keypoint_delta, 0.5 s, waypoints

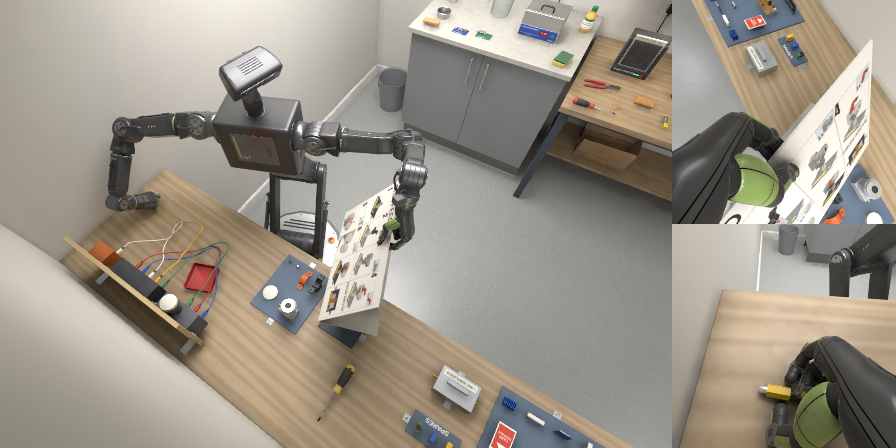R -936 1366 992, -35 89 28, 81 14 56, 13, tips 17 27 106, 18 66 106, 6 43 74, -10 40 66, -21 39 60. L 82 961 532, -69 72 -8, -59 -50 63, 0, tips 22 -46 121, 23 -59 124, 6 -52 122, -10 -43 56, -22 -42 51. Base. Camera 1364, -5 85 53, 100 5 0

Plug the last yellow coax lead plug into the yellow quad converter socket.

R500503500506501504492498494t501506500i500494501m500500500r500500499l500500500 L499499500499499500499500500t497459467i496526486m499519487r500499500l501501501 B500500500
